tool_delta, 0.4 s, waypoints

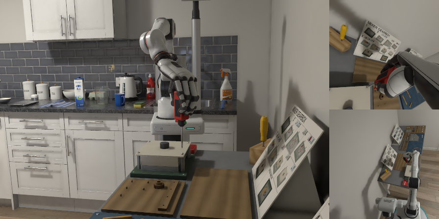R 61 215 1232, -3 100 -9, 74 -4 -67, 35, tips 27 40 176, 30 97 179, 5 96 178, -18 89 173, -39 124 156. Base. Camera 471, 0 17 99, 100 2 0

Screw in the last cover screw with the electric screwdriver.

R500502515500500500485t504537486i499473492m501488495r500500500l500502499 B500500500
